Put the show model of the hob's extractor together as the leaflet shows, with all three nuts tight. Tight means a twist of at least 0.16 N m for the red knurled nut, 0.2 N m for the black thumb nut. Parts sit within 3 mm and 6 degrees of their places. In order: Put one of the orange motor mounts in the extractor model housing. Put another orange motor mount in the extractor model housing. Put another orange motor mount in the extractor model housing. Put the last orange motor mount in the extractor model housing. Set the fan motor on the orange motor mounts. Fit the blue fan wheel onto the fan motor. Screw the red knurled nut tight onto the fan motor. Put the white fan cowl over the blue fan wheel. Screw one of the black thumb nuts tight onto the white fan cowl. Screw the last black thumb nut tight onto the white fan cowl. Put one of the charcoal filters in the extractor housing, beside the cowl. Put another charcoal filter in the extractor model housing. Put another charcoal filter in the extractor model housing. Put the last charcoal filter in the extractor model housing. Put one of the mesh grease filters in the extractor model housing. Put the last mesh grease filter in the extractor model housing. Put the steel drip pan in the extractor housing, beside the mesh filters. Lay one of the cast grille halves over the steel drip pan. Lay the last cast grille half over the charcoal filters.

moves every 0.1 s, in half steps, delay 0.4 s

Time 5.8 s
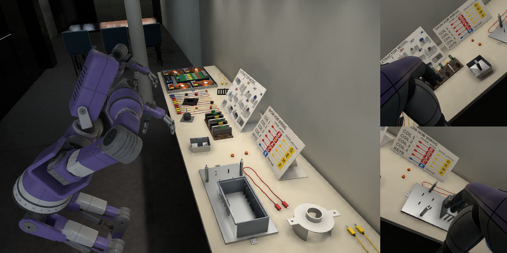C530 R459641494500600500600500505096t515488623i521606624m504606625r487607622e444608419 L429633603500600500400500495096t515512623i521394624m504394625r487393622e363643617

hold
R500496500 L500496500
R498484499e510504507 L498486499e510494503
R497470500e513498509 L498470499e515484503
R499456502e512488511 L497456500e518470503
R500448500e506480512 L500448500500500500500e520460502
R500450500e505478511 L500448500e516458502
R500458500e503476507 L500456500e509462501
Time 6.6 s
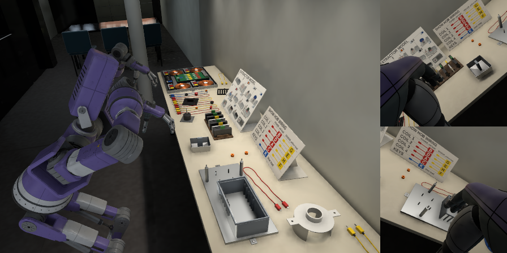C530 R459638494500600500600500505096t515488623i521606624m504606625r487607622e444608420 L429631602500600500400500495096t515512623i521394624m504394625r487393622e364643617

R500460500500500497500e503474507 L499460502e503462500
R500458500e501472506 L500458500e500460500
R500456500e501470506 L501456498e502458501
R500454500e501470506 L501454498e503456500
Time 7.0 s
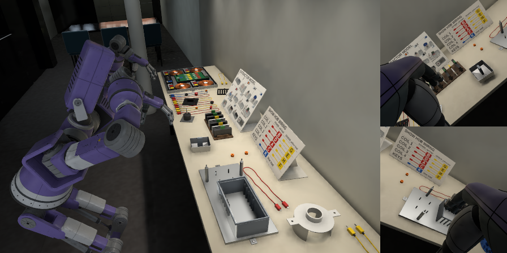C530 R459628494500600500600500505096t515488623i521606624m504606625r487607622e446605422 L429620602500600500400500495096t515512623i521394624m504394625r487393622e368635618

R500456500e501468506 L500454500501500498500e500456500
R500456500e501468506 L500456500e498456499
R500454500e498466506 L500454500e498454499
R500458500e498468503 L502458501e498456499
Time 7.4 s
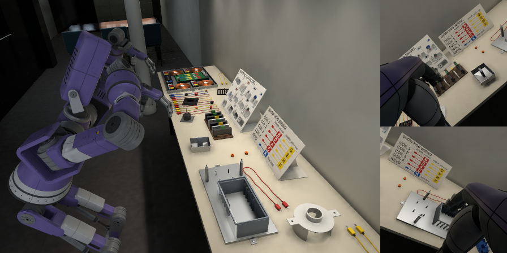C530 R459619494501600500600499505096t515488623i521606624m504606625r487607622e446599423 L429612602500600500400500495096t515512623i521394624m504394625r487393622e368627618

R502464501e496470502 L502464501e497460500
R502476501500500503500e498474499 L502474501500500500500e497470500
R503490500e500486497 L503490500499500502500e497484500
Le499494502
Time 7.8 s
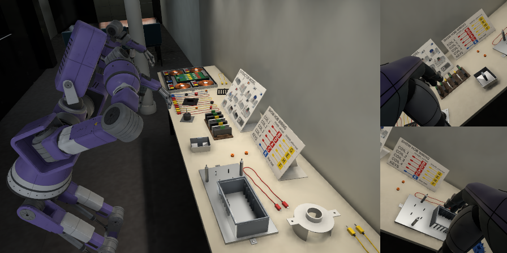C530 R459610494501600500600499505096t515488623i521606624m504606625r487607622e446593424 L429602602501600500400501495096t515512623i521394624m504394625r487393622e368617618

hold
R499500502
hold
hold
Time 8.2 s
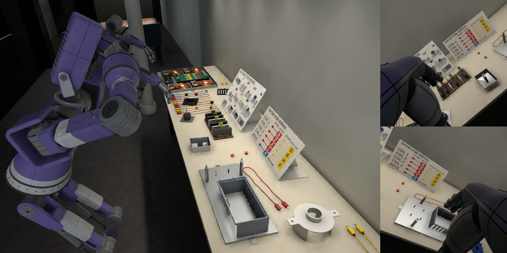C530 R459606494500600500600500505096t515488623i521606624m504606625r487607622e445587424 L429598603500600500400500495096t515512623i521394624m504394625r487393622e368611618

hold
L502502501
L504504501
L508506503497500500500
L510508503496498499500
L513512502496498499500
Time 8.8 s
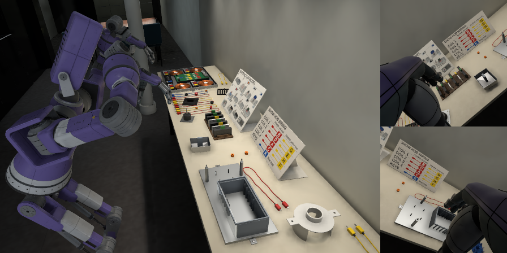C530 R459606494500600500600500505096t515488623i521606624m504606625r487607622e445588424 L429598603500600500400500495096t515512623i521394624m504394625r487393622e368611618

Re500500500 L516514502496498499500e507512500
Re500500500 L520516502494500501500e512514501
L523516502493500500500e507514500
Re500500500 L526520501493500500500e507514500
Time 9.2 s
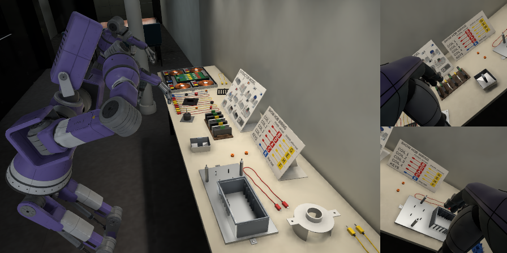C530 R459606494500600500600500505096t515488623i521606624m504606625r487607622e445588424 L431599603500600498400500495096t515512623i521394624m504394625r487393622e368612618

L530524499491498499500e510518500
L534524497491500499500e513518499
L536526494493500500500e516516499
L540526492494502498500e518514498
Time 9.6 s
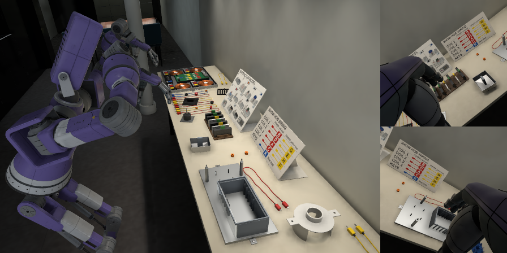C530 R459606494500600500600500505096t515488623i521606624m504606625r487607622e445587424 L435603603500600494400499494096t515512623i521394624m504394625r487393622e369614618

R501504498 L543532488493502500500e518518498
L546530486491502499500e524516497
L547528482494502498500e527514497
L549530476494504498500e530512496
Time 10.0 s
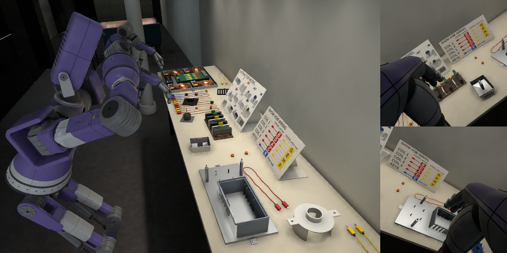C530 R459606494500600500600500505096t515488623i521606624m504606625r487607622e445587424 L441607602500599489400499494096t515512623i521394624m504394625r487393622e372617618

L551528473496506499500e532508496
L552526471496506499500e536508494
L552524468498506499500e536504494
L550522467500506500500e533498494
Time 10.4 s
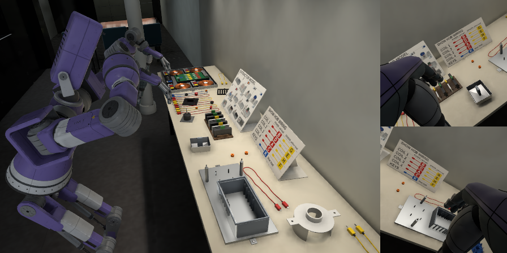C530 R459606494500600500600500505096t515488623i521606624m504606625r487607622e445588424 L450614599500599484400499496096t515512623i521394624m504394625r487393622e376620617

L550522464501506498500e531494495
L547518465501506498500e528488495
L544518465504506498500e529488494
L540516467506506499500e526486494
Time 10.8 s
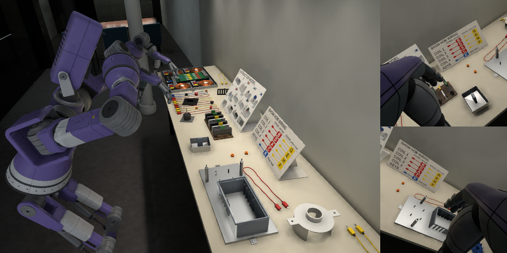C530 R459606494500600500600500505096t515488623i521606624m504606625r487607622e445587424 L461619593499598481400499500096t515512623i521394624m504394625r487393622e383621616

L539514469507506497500e523482495
L534514473508504499500e521482495
L532510476508504499500e522482493
L528508478508504499500e519480494
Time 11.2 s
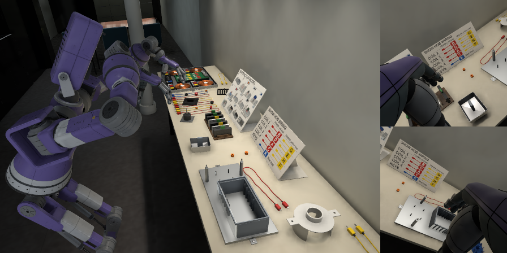C530 R459606494500600500600500505096t515488623i521606624m504606625r487607622e445588424 L470623586498599483400499504096t515512623i521394624m504394625r487393622e390619615

L526508481508504499500e519478494
L523508485508502499500e516478494
L520506489507502497500e513480495
L516504492507502497500e511482495
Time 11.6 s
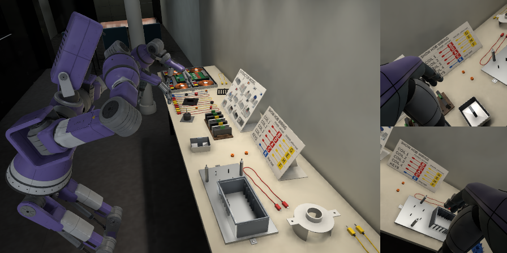C530 R459606494500600500600500505096t515488623i521606624m504606625r487607622e445587424 L478626580498599489400499508096t515512623i521394624m504394625r487393622e395616614

L515504493506500499500e511484495
L513502495506500499500e507482497
L510502497506500499500e504486498
L506502499e500490500
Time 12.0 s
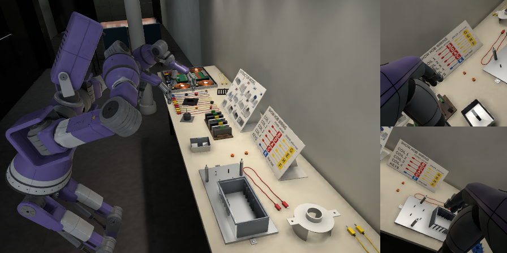C530 R459606494500600500600500505096t515488623i521606624m504606625r487607622e445588424 L483627577499600494401500510096t515512623i521394624m504394625r487393622e398611612

L503500500503500500500
hold
hold
R508504481e491496474
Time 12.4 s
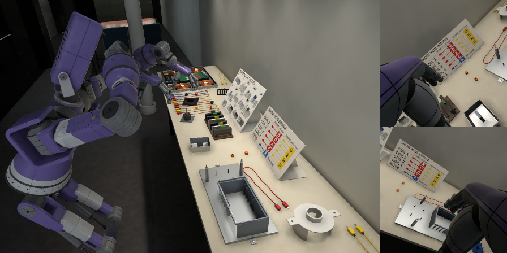C530 R459606494500600500600500505096t515488623i521606624m504606625r487607622e445588424 L485628577499600499401499510096t515512623i521394624m504394625r487393622e400608612

R517508458500498500500e479492443
R530512430500496500500e463492410 L501500498
R538516412500496500500e451496396
R545518399500494500500e448514394
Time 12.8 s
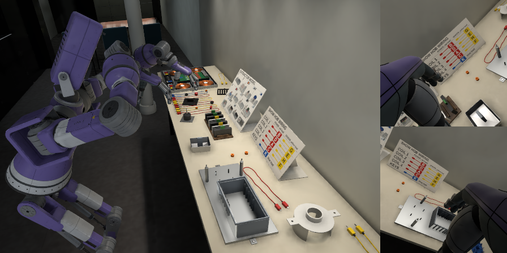C530 R459606494500600500600500505096t515488623i521606624m504606625r487607622e445587423 L486628577500600500401500510096t515512623i521394624m504394625r487393622e400607612

R544520396500494500500e453534408
R545522395500494500500e453544415
R544522396
R546520398500496500500
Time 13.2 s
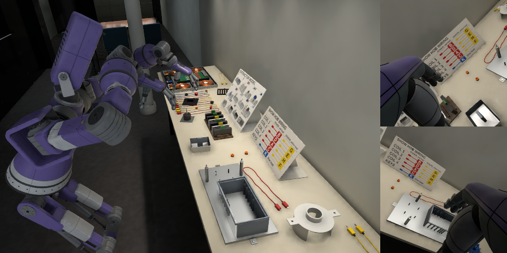C530 R464609482500600500600500507096t515488623i521606624m504606625r487607622e439586409 L486628576500600500401500510096t515512623i521394624m504394625r487393622e400608611

R547520396501496498500
R546522393500494500500
R544522396498494499500
R545520399
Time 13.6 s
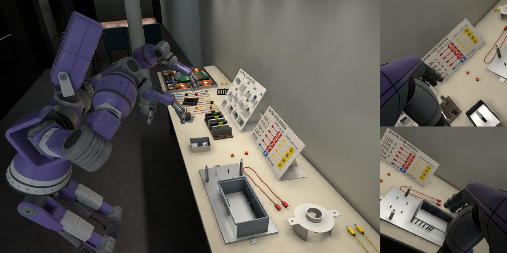C530 R473613460499600500599501511096t515488623i521606624m504606625r487607622e429594391 L486628576500600500401500510096t515512623i521394624m504394625r487393622e400607611

R545522399500496500500
R541528404500496500500
R536536415500496500500
R524540446
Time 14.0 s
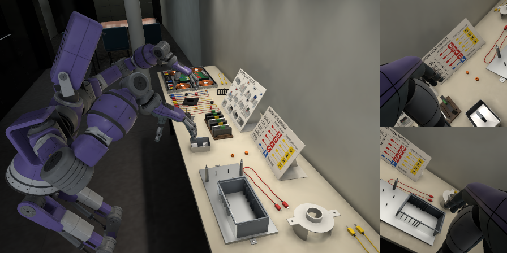C530 R483617439500600500599500515096t515488623i521606624m504606625r487607622e419602380 L486628576500600500401500510096t515512623i521394624m504394625r487393622e400607611

R512538476500498497500
R502522497
hold
hold
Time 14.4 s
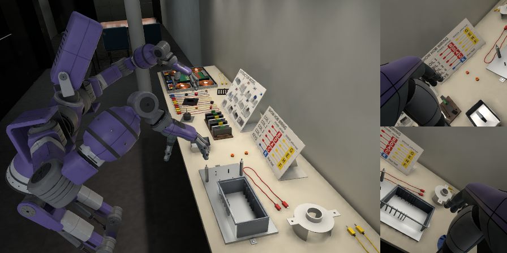C530 R491623420499600500598501518096t515488623i521606624m504606625r487607622e412607376 L486628576500600500401500510096t515512623i521394624m504394625r487393622e400607611

hold
Rm500499500
Ri498500500m500485500r500492501
R500500500i496500500m500453485r500462496
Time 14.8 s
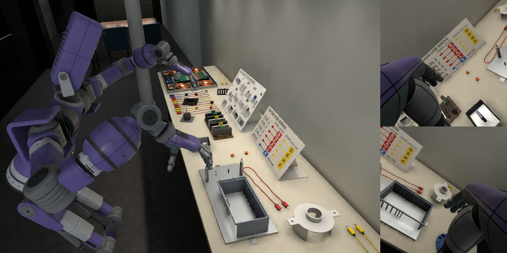C530 R492628416501600500598499519096t515488623i521606624m504606625r487607622e410609374 L486628576500600500401500510096t515512623i521394624m504394625r487393622e400607611

Ri495500500m501446465r502438471
Rm502460454r502448450
Ri498500500m502484466r503475455
Rr501496475
Rm501499495
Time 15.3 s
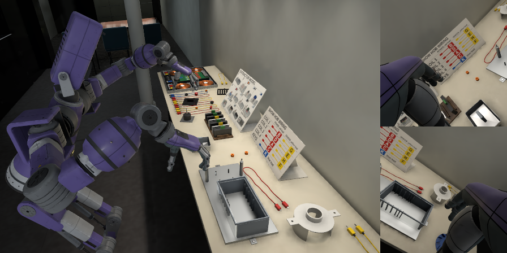C530 R492628416501600500598499519085t515488623i518605624m504570617r487579621e410609374 L486628576500600500401500510096t515512623i521394624m504394625r487393622e400607611

Rr500501496
Rm500500499 Lm500501500
Li498500500m500515500r500508501
Li496500500m500547485r500538496
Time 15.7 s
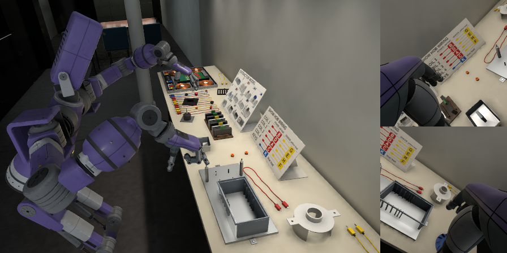C530 R492628416501600500598499519072t515488623i515605624m506544575r490540569e410609374 L486628576500600500401500510096t515512623i521394624m504394625r487393622e400607611

Li495500500m501554465r502562471
Lm502540454r502552450
Li498500500m502516466r503524452
hold
Lr501501493
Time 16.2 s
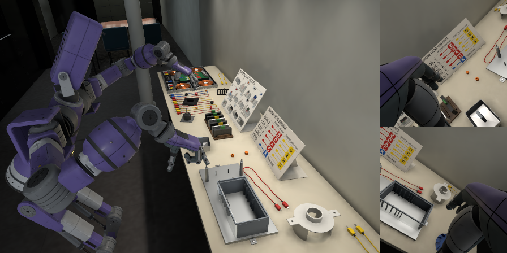C530 R492628416501600500598499519072t515488623i515606624m506544574r490540566e410609374 L486628576500600500401500510092t515512623i519394624m504416623r487408623e400607611

Lm500500498r500500498
Lm500500499
B502503502
B505506504
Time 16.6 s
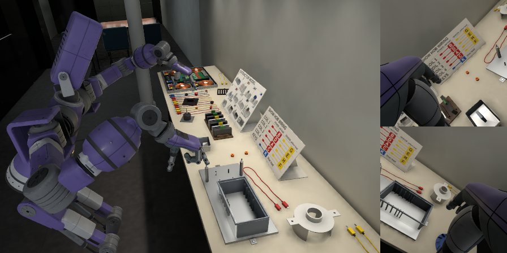C530 R492628416501600500598499519072t515488623i515606624m506544574r490540566e410609374 L486628576500600500401500510072t515512623i515395624m506456576r490460568e400607611

B508509507
B511512509
B514515512
B516518514
B519521516
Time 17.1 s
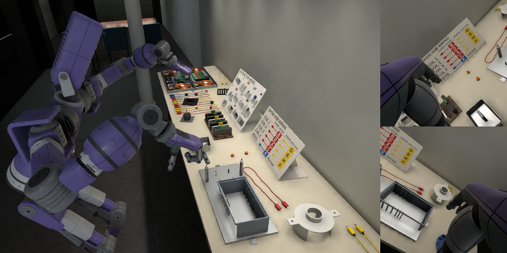C530 R494628419501600500598499519072t515488623i515606624m506544574r490540566e413609377 L486628579500600500400500510072t515512623i515394624m506456574r490460566e400607614

B521524518
B523527520
B524529522
B527532524
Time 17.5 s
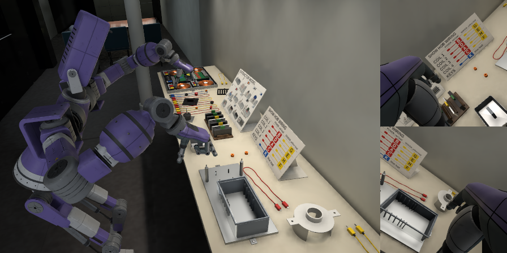C530 R501628429501600500597499522072t515488623i515606624m506544574r490540566e420609384 L488628588500600500400500507072t515512623i515394624m506456574r490460566e401607620

B529533525
B531535526
B532538528
B533539529
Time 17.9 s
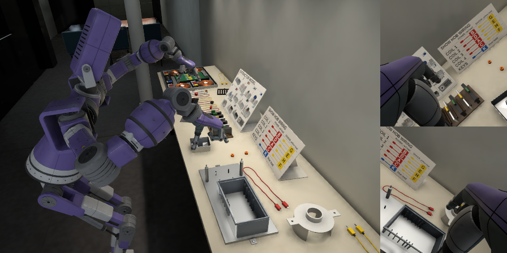C530 R513628448501600500596499528072t515488623i515606624m506544574r490540566e435609399 L491628607500600500400500501072t515512623i515394624m506456574r490460566e403607634

B534541530
B535541531
B536542532
B537543532
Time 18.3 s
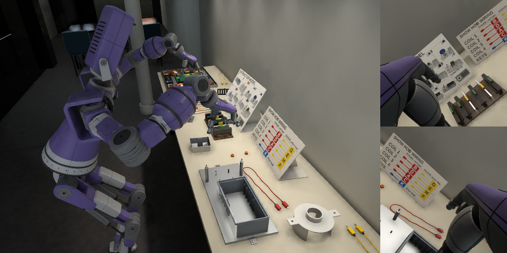C530 R529628479500600500593499536072t515488623i515606624m506544574r490540566e458609426 L494628635500600500400500493072t515512623i515394624m506456574r490460566e403607657

B536543532
B537543532
B536543532
B537543532
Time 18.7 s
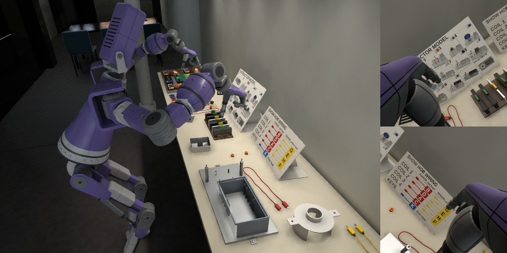C530 R541628508501600500590499543072t515488623i515606624m506544574r490540566e472609447 L494628661500600500401500485072t515512623i515394624m506456574r490460566e402607674

B536542532
B535541531
B534541531
B533540530
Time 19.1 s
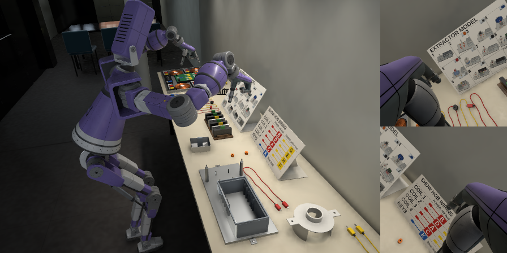C530 R552628544501600500586499551072t515488623i515606624m506544574r490540566e489609476 L492628692500600500403500476072t515512623i515394624m506456574r490460566e399607696

B532538528
B530535526
B530534525
B527531524
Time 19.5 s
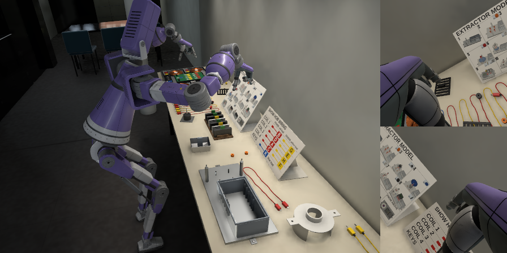C530 R560628579500600500581499558072t515488623i515606624m506544574r490540566e503609506 L487628721500600500405500467072t515512623i515394624m506456574r490460566e394607717

B525529522
B523526520
B521523518
B518521516
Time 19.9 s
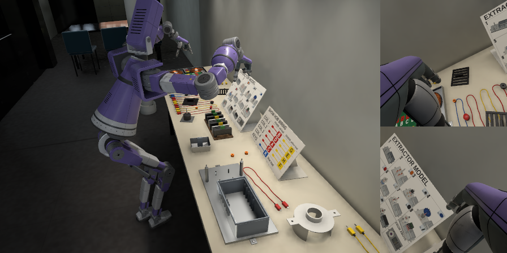C530 R564628610500600500576499565072t515488623i515606624m506544574r490540566e513609533 L480628746500600500408500460072t515512623i515394624m506456574r490460566e388607735

B516519514
B513515511
B511512509
B508508506
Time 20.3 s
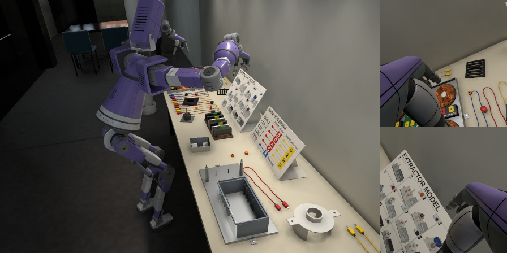C530 R566628636500600500572499569072t515488623i515606624m506544574r490540566e521609558 L473628767500600500411500454072t515512623i515394624m506456574r490460566e382607750

B505506504
hold
hold
hold
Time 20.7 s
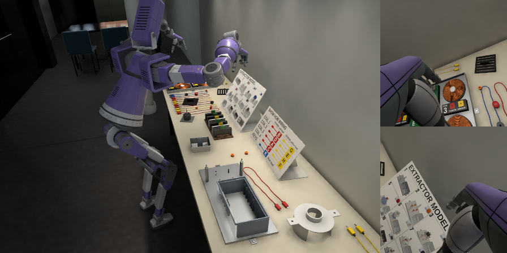C530 R566628648500600500570500571072t515488623i515606624m506544574r490540566e523609566 L470628776500600499412500452072t515512623i515394624m506456574r490460566e379607756

hold
hold
hold
hold
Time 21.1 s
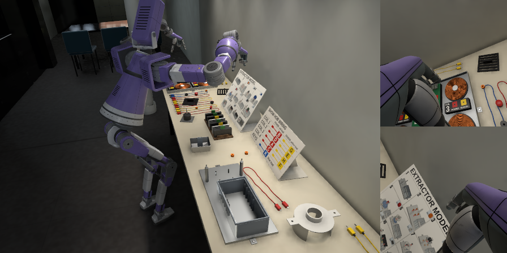C530 R566628651500600500570499572072t515488623i515606624m506544574r490540566e523609569 L469628778500600500413500451072t515512623i515394624m506456574r490460566e378607757

hold
R487514508500498500500t500505501i500496501
R472530519500494500500t500510502i500490502
R452550532500490500500t500512501i500489501
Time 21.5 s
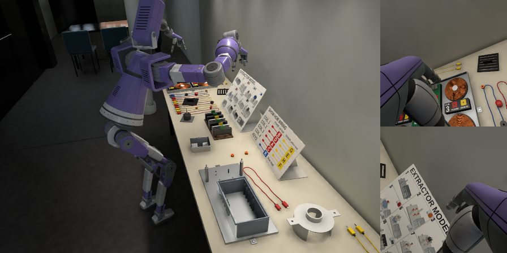C530 R566628651500600500570499572072t515488623i515606624m506544574r490540566e523609569 L469628778500600500413500451072t515512623i515394624m506456574r490460566e378607757

R438560542500488500500t500513500i500487500
R429570548500486500500t500510500i500489500
R426572548500486500500t500511500i500488500
R426574548500486500500t500512500i500488500
R426574548499486502500t500511500i500488500
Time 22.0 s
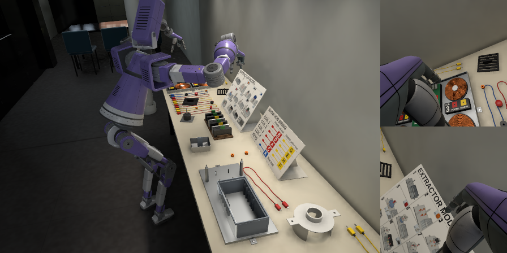C530 R561633654501600501567499574058t515497625i515596626m506544574r490540566e523610569 L469628778500600500413500451072t515512623i515394624m506456574r490460566e378607757

R426574548500486503500t500509500i500493500e512520528
R425574550502486501500t500508500i500495500
R425574550500486500500t500502499i500494499r500500499
R425576550500486500500t501516496i502479495m500500498r500500497
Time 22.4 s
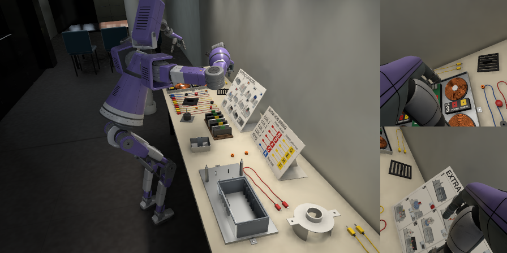C530 R546648664501600500559499580035t515512625i515580625m506544574r490540566e524615571 L469628778500600500413500451072t515512623i515394624m506456574r490460566e378607757

R428574549500486500500t500502500i500498500m499500500r500499500
R425574550500486500500t501514497i501490497m500500499r500500499
R425574550500486500500t499494501i498510502m500500501r500500501e506544561
R426574548500488500500r500500501e501546564
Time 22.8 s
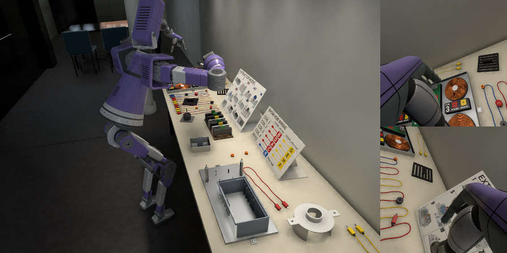C530 R531663674500600500551500586021t515522624i515571625m506544574r490541566e527620578 L469628778500600500413500451072t515512623i515394624m506456574r490460566e378608757

R426574548502488501500e495550565
R426576548502488501500t500497501
R434576544500488500500
R447574536500488500500i500501500
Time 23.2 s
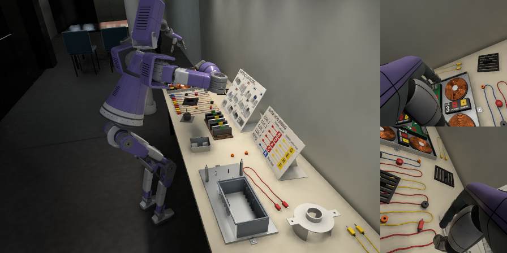C530 R515680686500600500542500591010t515529623i516564624m506544574r490540565e529631593 L469628778500600500413500451072t515512623i515394624m506456574r490460566e378607757

R467562523500490500500
R484548508
R496524502503498500500
hold
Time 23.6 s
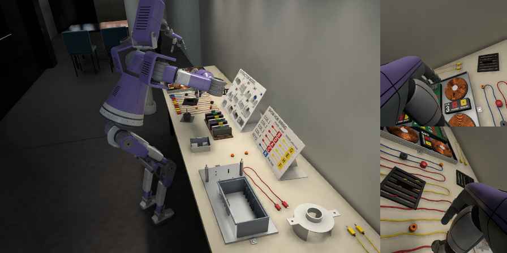C530 R502694694500600500535501594018t515523624i515570625m506544574r490540566e527640604 L469628778500600500413500451072t515512623i515394624m506456574r490460566e378607757

hold
hold
R503512510
R503526520498498499500
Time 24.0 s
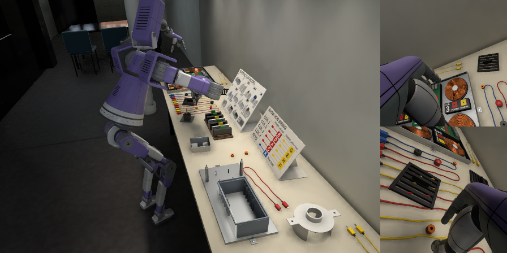C530 R497704697500600500531500595019t515524624i515570625m506544574r490540566e524646607 L469628778500600500413500451072t515512623i515394624m506456574r490460566e378607757

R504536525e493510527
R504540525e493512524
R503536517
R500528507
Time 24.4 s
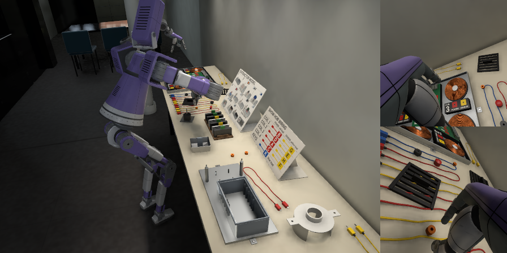C530 R498706699500600500530500595019t515524624i515570625m506544574r490540566e524648608 L469628778500600500413500451072t515512623i515394624m506456574r490460566e378608757

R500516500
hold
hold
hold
